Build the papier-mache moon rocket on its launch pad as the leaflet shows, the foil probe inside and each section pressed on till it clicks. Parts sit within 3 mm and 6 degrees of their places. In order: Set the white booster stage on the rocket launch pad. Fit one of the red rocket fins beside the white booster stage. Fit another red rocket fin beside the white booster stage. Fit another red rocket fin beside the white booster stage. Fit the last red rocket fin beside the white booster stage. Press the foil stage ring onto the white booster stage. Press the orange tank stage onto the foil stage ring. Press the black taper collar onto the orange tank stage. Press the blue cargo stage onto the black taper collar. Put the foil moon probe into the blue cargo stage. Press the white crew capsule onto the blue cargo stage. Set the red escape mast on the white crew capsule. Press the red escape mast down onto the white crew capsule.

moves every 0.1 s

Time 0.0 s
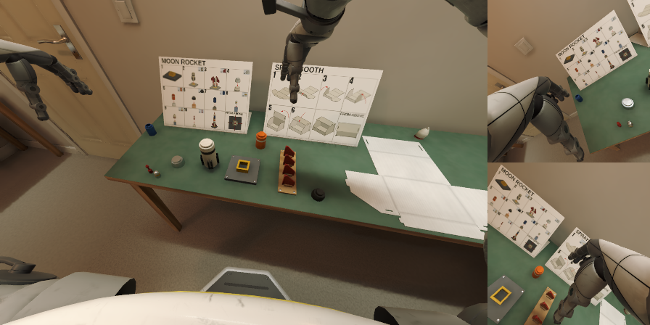C550 R528547352500600500510500600104t509490633i525612635m507613635r489613631e609515308 L390552344500600500490500400104t509510633i525388635m507387635r489387631e347554260

R501499499 L501499499
R501497499 L501496499
R501490499e499492501 L501490499e500490500
R501482498e500483501 L501482498e500482500
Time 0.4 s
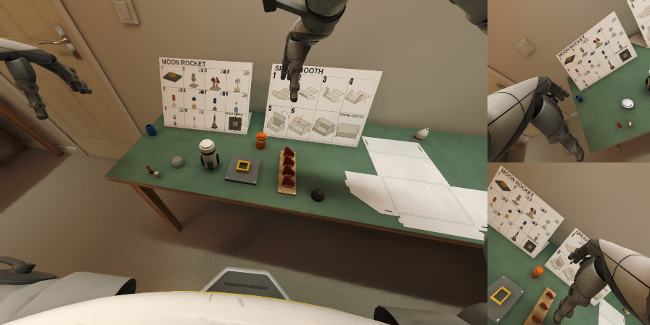C550 R528546352500600500510500600104t509490633i525612635m507613635r489613631e609516308 L390552344500600500490500400104t509510633i525388635m507387635r489387631e347555260

R501475498e500477501 L501475498e500476500
R501472498e499476500 L501471498e500473501
R501474499e499478500 L501473499e500474501
R501478499e499480501 L501477499e500477501
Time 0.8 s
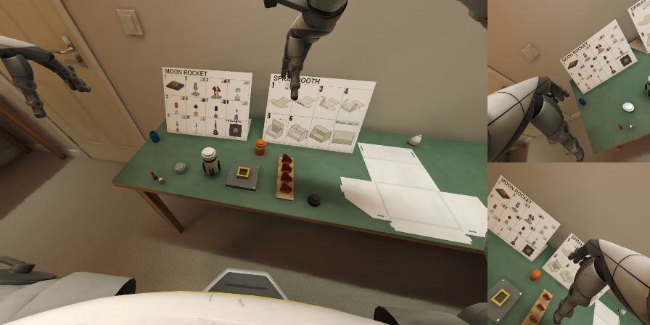C550 R528545352500600500510500600104t509490633i525612635m507613635r489613631e609515308 L390550344500600500490500400104t509510633i525388635m507387635r489387631e347553260

R501478499e499480501 L501478499e500478501
R501478499e499480501 L501478499e500479500
R501483499e500482501 L501483498e500483500
R501491499e501489501 L501491498e500490499
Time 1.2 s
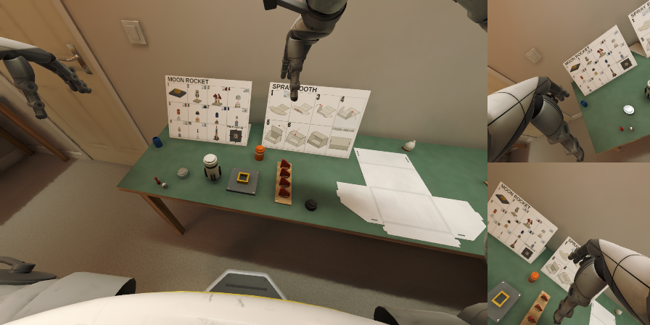C550 R528546352500600500510500600104t509490633i525612635m507613635r489613631e609516308 L390551344500600500490500400104t509510633i525388635m507387635r489387631e347554260

hold
hold
L501498499
hold
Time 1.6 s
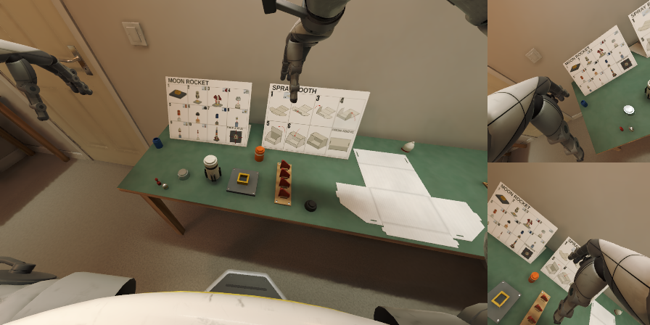C550 R528546352500600500510500600104t509490633i525612635m507613635r489613631e609515308 L390552344500600500490500400104t509510633i525388635m507387635r489387631e347554260

R501499498
R500499497500500501500
R498501496499501503500
R495502494497502507500
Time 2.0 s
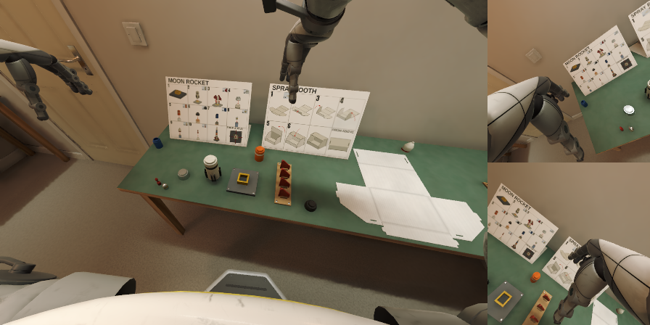C550 R527547352497600499511502599104t509490633i525612635m507613635r489613631e609516308 L390552344500600500490500400104t509510633i525388635m507387635r489387631e347554260

R491504491495502512500e504507500
R487505487492503516500e507506498
R484504483489506520500e507508498
R481501480486508524500e509513498
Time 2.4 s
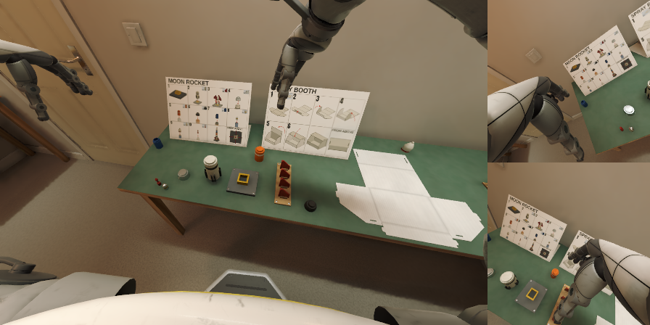C550 R520549346472595487515517597104t509490633i525612635m507613635r489613631e612518307 L390552344500600500490500400104t509510633i525388635m507387635r489387631e347554260

R478498477483510527500e511515497
R477492474479512531500e512516496
R476485473474515534500e514518495
R478477474468518536500e515520494
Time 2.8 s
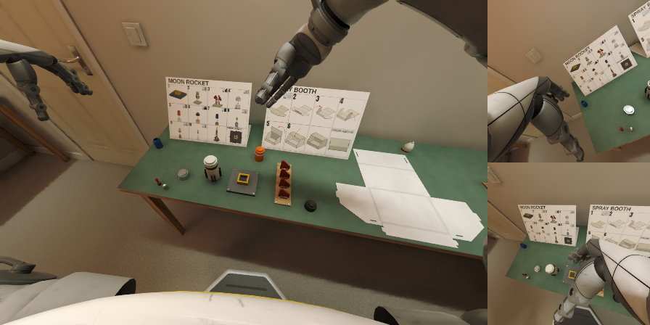C550 R507544335430566471517554582104t509490633i525612635m507613635r489613631e617524305 L390552344500600500490500400104t509510633i525388635m507387635r489387631e347554260

R481469478462521537500e516523493
R486460483457524538500e517523491
R493453491451525538500e519524489
R502449501444526538500e519523487
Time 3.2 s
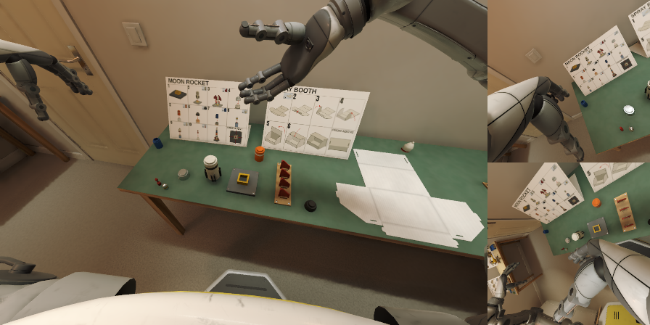C550 R501524330402500481495596527104t509490633i525612635m507613635r489613631e623532301 L390552344500600500490500400104t509510633i525388635m507387635r489387631e347554260

R512448512438526538500e519526486
R523450525433525538500e520527484
R534457537428523538500e519527483
R544468546424521538500e517527482
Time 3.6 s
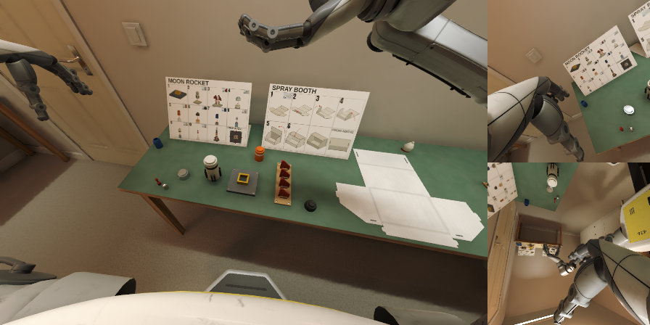C550 R512502344419460542442564450104t509490633i525612635m506613635r489613631e631540294 L390552344500600500490500400104t509510633i525388635m507387635r489387631e346554260

R551481553422518539500e518525481
R557496558419517541500e516524481
R560508557421516543500e515522482
R558515552428518543500
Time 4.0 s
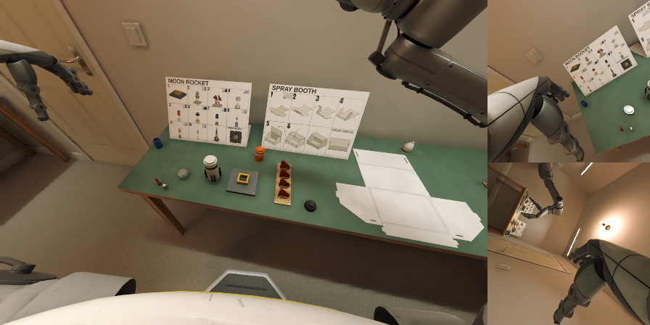C550 R537503370450502587423453457104t509490633i525612635m506613635r489613631e638547286 L390552344500600500490500400104t509510633i525388635m507387635r489387631e346554260

R549516542442520536500
R539514530456522527500e503509495
R535517521464523519500e501507498
R536524514467522514500e502504497
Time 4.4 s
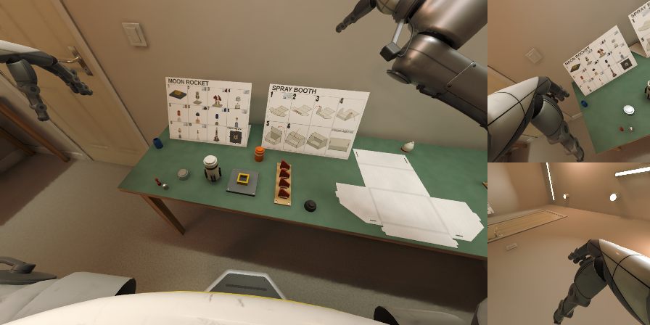C550 R554513383468543584445419521104t509490633i525612635m506613635r489613631e641551282 L389552344500600500490500400104t509510633i525388635m507387635r489387631e346554260

R539532508467522511500e503503495
R540538502467523509500e503502495
R538540494468522507500e503501495
R535542487470520505500e503501495
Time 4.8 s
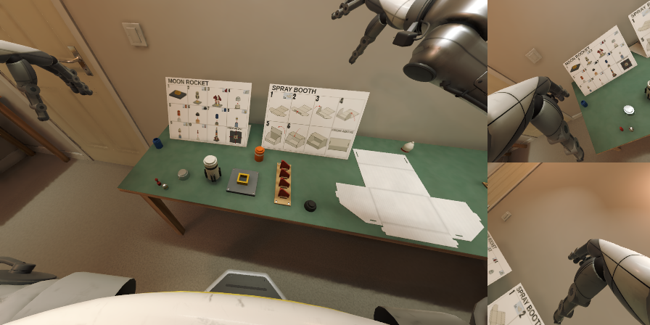C550 R570530382483576563470435570104t509490633i525612635m506613635r489613631e642551279 L389552344500600500490500400104t509510633i525388635m507387635r489387631e346554260

R531540481471518503500e503499495
R528537476473517502500e502499496
R525533473475515500500e502500496
R523530472477514499500e502497497
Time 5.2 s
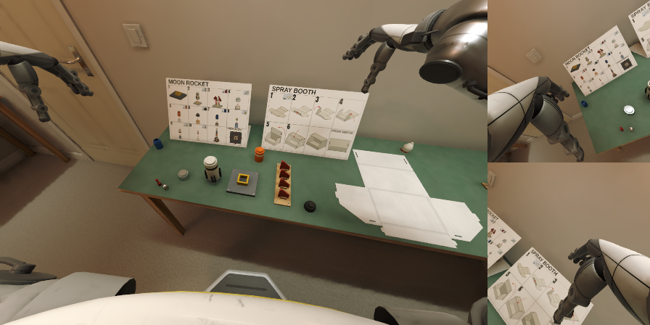C550 R582547371491594534491465593104t509490633i525612635m506613635r489613631e644553275 L389553344500600500490500400104t509510633i525388635m507387635r489387631e346555260

R521527471479512498500e501499498
R518521472481510497500e500499500
R515516474484508497500e500496500
R513514477486507497500e500499500
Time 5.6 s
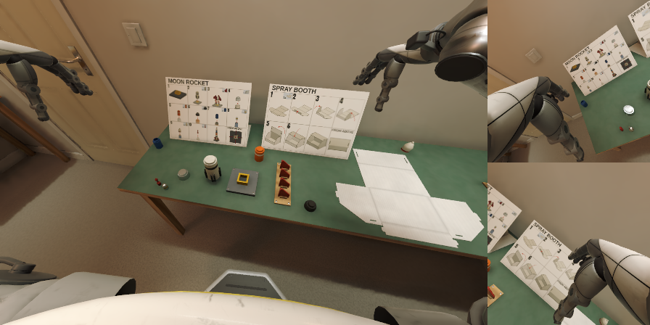C550 R589556359497599511504489599104t509490633i525612635m506613635r489613631e645551273 L390552344500600500490500400104t509510633i525388635m507387635r489387631e346554260

R511509481489506497500e499499502
R508507485492504498500e500499500
R505504489494503498500e499499502
R503501494
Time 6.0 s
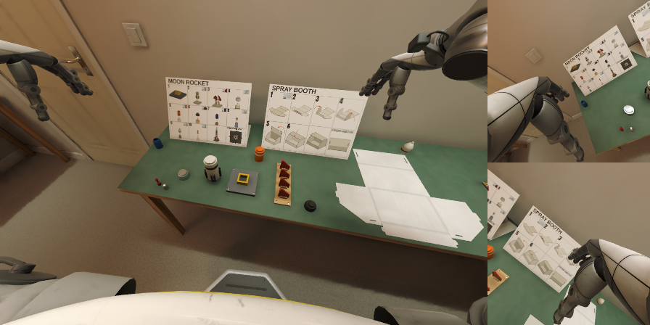C550 R592559354500600500510500600104t509490633i525612635m506613635r489613631e646551272 L389552344500600500490500400104t509510633i525388635m507387635r489387631e346554260

hold
hold
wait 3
R501499498
hold
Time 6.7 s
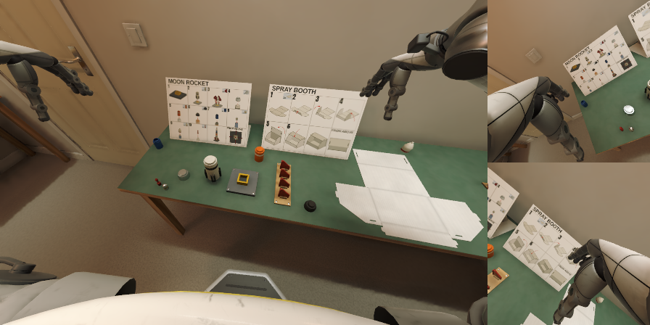C550 R592559353500600500509500600104t509490633i525612635m506613635r489613631e646551272 L390552344500600500490500400104t509510633i525388635m507387635r489387631e346554260

R500499498
R500499498
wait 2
B500503499
B499509498
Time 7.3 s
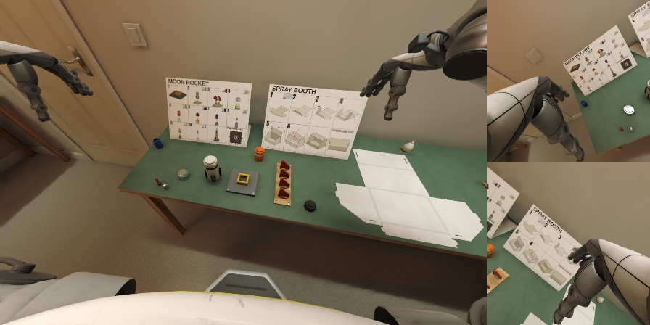C550 R592559353500600500509500600104t509490633i525612635m506613635r489613631e645551272 L389552344500600500490500400104t509510633i525388635m507387635r489387631e346554260

B498517496
B498526494
B498534491
B497540489
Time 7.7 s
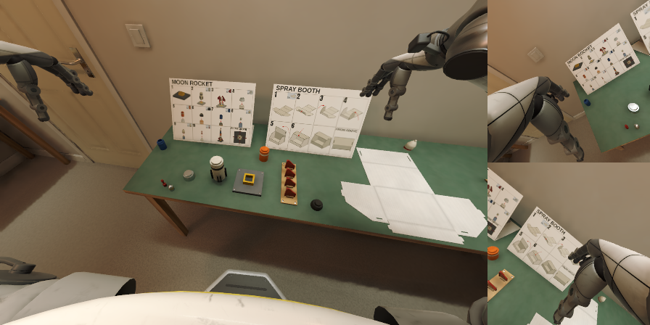C550 R592559353500600500509500600104t509490633i525612635m506613635r489613631e645551273 L389552344500600500490500400104t509510633i525388635m507387635r489387631e346554260

B496547488
B496553487
B496559485
B495562484
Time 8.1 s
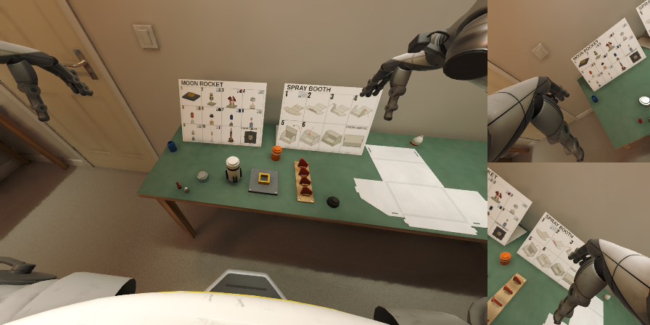C550 R592559353500600500509500600104t509490633i525612635m506613635r489613631e645551272 L389552344500600500490500400104t509510633i525388635m507387635r489387631e346554260

B495566484
B495569483
B495572482
B495573481
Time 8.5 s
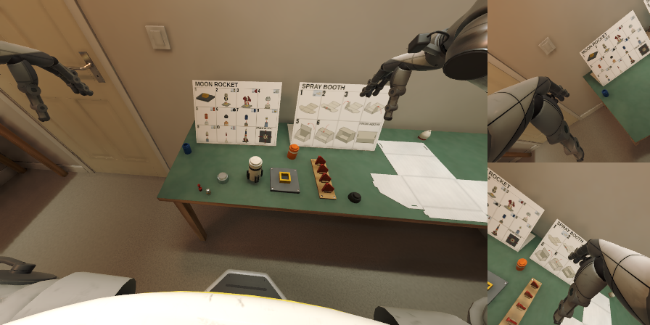C550 R592559353500600500509500600104t509490633i525612635m506613635r489613631e642551271 L389552344500600500490500400104t509510633i525388635m507387635r489387631e342554261

B495573482
B495572482
B495570482
B495567483
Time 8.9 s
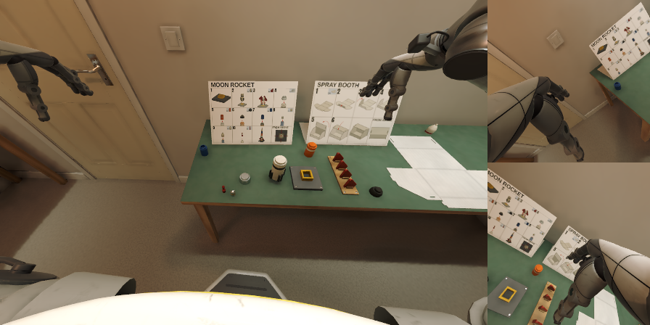C550 R592559353500600500509500600104t509490633i525612635m506613635r489613631e646551272 L390553344500600500490500400104t509510633i525388635m507387635r489387631e347554260

B495564484
B496560485
B496554486
B496549488
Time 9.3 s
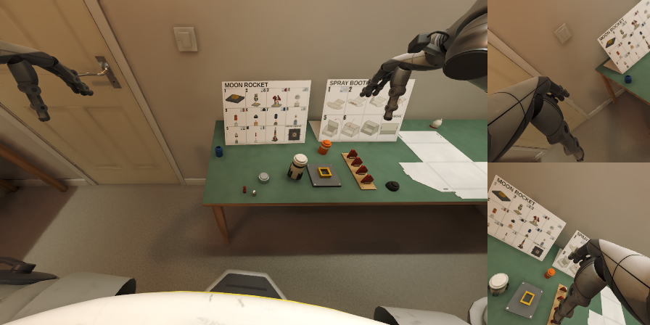C550 R592559353500600500509500600104t509490633i525612635m506613635r489613631e644551272 L390552344500600500490500400104t509510633i525388635m507387635r489387631e344554261

B497543489
B497536491
B498527493
B498519495
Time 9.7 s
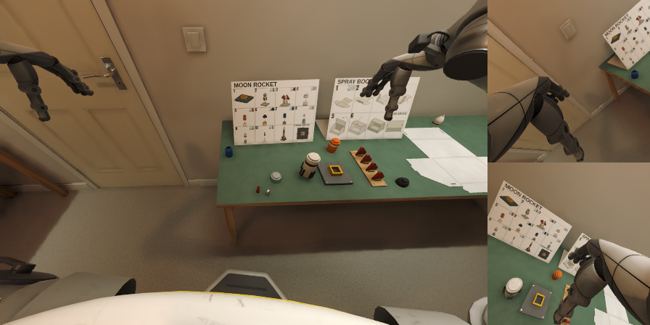C550 R593559353501600500509500600104t509490633i525612635m506613635r489613631e647551272 L390553344500600500490500400104t509510633i525388635m507387635r489387631e347554260

B499512497
hold
hold
hold
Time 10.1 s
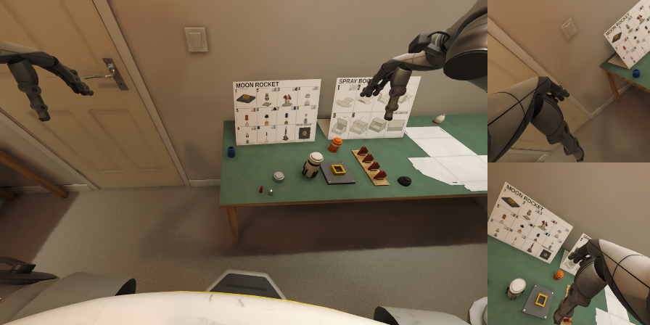C550 R593559353500600500509500600104t509490633i525612635m506613635r489613631e646551272 L390552344500600500490500400104t509510633i525388635m507387635r489387631e347554260

hold
hold
hold
hold
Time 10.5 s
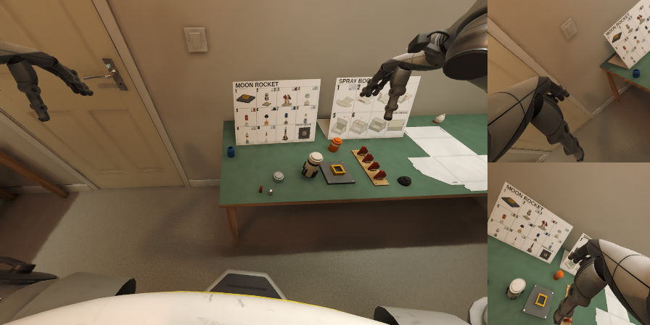C550 R592559353500600500509500600104t509490633i525612635m506613635r489613631e646551272 L389552344500600500490500400104t509510633i525388635m507387635r489387631e346554260

Rr499486501
Rr499458493
Ri501500500r500436464
Rr501450446
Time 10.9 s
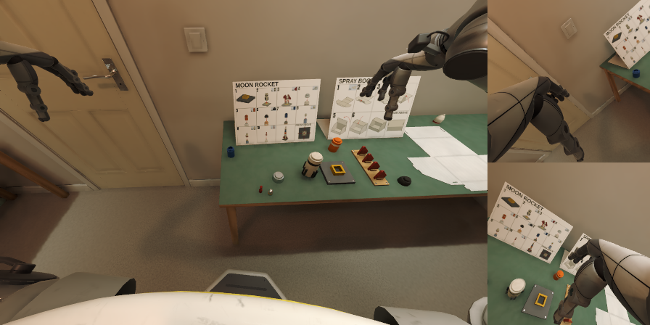C550 R592559353500600500509500600104t509490633i525612635m506613635r487566621e646551272 L389552344500600500490500400104t509510633i525388635m507387635r489387631e346554260

Rr502476455
hold
Rr501499493
Rt500503501i500499501m500499500r500501495
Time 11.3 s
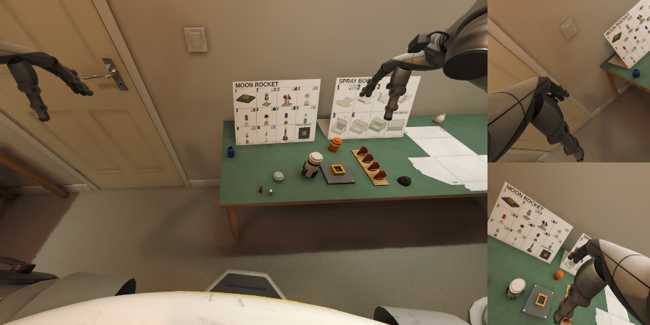C550 R592559353500600500509500600104t509490633i526612635m506613635r489543575e646551272 L390552344500600500490500400104t509510633i525388635m507387635r489387631e346554260

R498506499500498500500t501506501i500495501m500496500r500501496
R494514499500496500500t501509501i500492501m500492500
R489528500500493500500t502510500i500491500m500490500
R484540501500489500500t502509499m500490500
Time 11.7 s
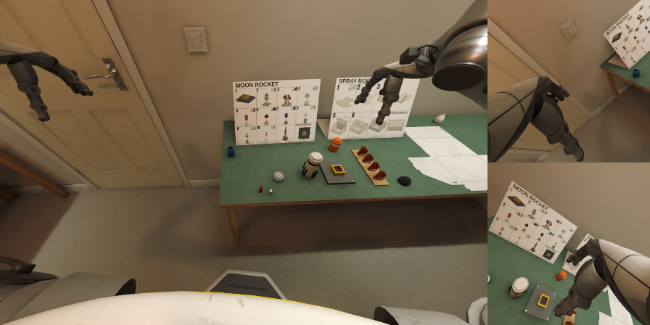C550 R590565353501600500504500600087t510500634i525602638m506605635r489544572e646555272 L390552344500600500490500400104t509510633i525388635m507387635r489387631e346554260

R481548502500487500500t501509500m500490500
R479551502500486501500t501504500i500497499m500495500
R479553501500486501500t501505500i500493499m500495500
R479552501501487501500t500501500i500502500m500499500
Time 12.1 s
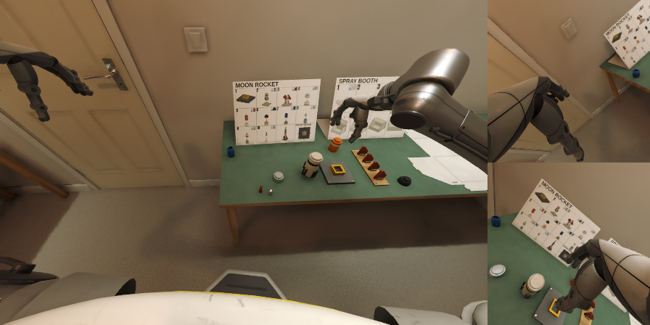C550 R581587355500600499483501599072t512508634i525596636m506596635r489544572e644568271 L390552344500600500490500400104t509510633i525388635m507387635r489387631e346554260

R483547501501489500500t501513499i500498500m500493499r500500498
R487542501500491500500t500501500i500497500m500498500r499500500
R492531500500495501500i500497499m500498500r500500501
R496519499501498501500i500497500r500500501
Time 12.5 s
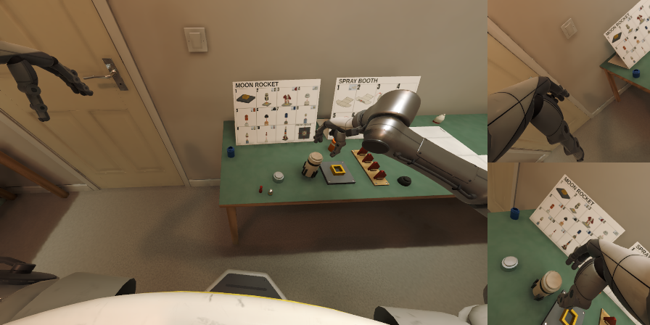C550 R575605356500600499471501596064t512512634i525594635m506592635r489543571e642579270 L390552344500600500490500400104t509510633i525388635m507387635r489387631e346554260

R500509498i500498500
hold
R500499499500500500500
R500499500
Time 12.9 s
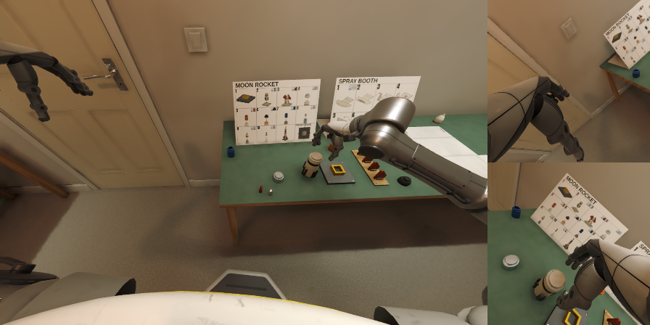C550 R574607355500600500470500595065t512510634i525592635m506592635r489544572e641581269 L390552344500600500490500400104t509510633i525388635m507387635r489387631e346554260

hold
R498502500
R494505500
R493511500
